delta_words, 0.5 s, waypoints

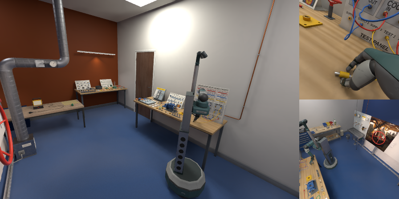R 807 912 1925, -25 95 21, 69 2 73, 13, tips 15 27 124, 15 67 126, 6 43 74. Base. Camera 1711, 2 28 96, 100 -5 0

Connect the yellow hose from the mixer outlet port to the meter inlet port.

R right 1 down 5 near 1 tipaway 0 close 7t501504501i500493500m500500500
